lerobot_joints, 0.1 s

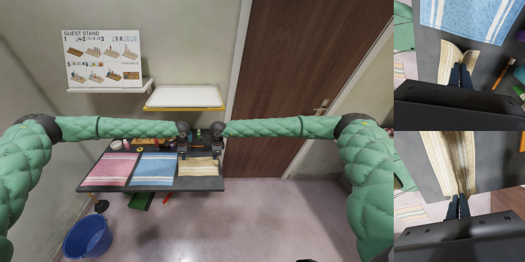R joints 81 51 -100 117 -103 78 -13, 659 -199 100, 0 0 -100, 99 -14 0, 4. L joints 86 27 -104 107 81 -76 -16, 684 -15 99, 0 0 -100, 99 -14 0, 4. Torso joints 738. Base. Head -9 37. Camera 151 -15 710, 78 -12 -61, -15 -99 0
{"right_j1.pos": 81.3, "right_j2.pos": 50.7, "right_j3.pos": -99.5, "right_j4.pos": 117.4, "right_j5.pos": -103.1, "right_j6.pos": 77.9, "right_j7.pos": -13.5, "right_grip.pos": 4, "left_j1.pos": 85.9, "left_j2.pos": 27.3, "left_j3.pos": -104.2, "left_j4.pos": 107.4, "left_j5.pos": 80.7, "left_j6.pos": -75.6, "left_j7.pos": -16.3, "left_grip.pos": 4, "t1.pos": 737.6, "forward.pos": 0.0, "left.pos": 0.0, "turn_left.pos": 0.0, "pan.pos": -8.5, "tilt.pos": 37.2}

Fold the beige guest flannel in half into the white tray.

{"right_j1.pos": 82.9, "right_j2.pos": 51.2, "right_j3.pos": -98.4, "right_j4.pos": 118.6, "right_j5.pos": -101.1, "right_j6.pos": 79.7, "right_j7.pos": -13.3, "right_grip.pos": 0, "left_j1.pos": 88.1, "left_j2.pos": 27.5, "left_j3.pos": -103.8, "left_j4.pos": 108.4, "left_j5.pos": 82.8, "left_j6.pos": -76.5, "left_j7.pos": -16.1, "left_grip.pos": 0, "t1.pos": 736.4, "forward.pos": -0.2, "left.pos": 0.0, "turn_left.pos": 0.0, "pan.pos": -8.5, "tilt.pos": 37.2}
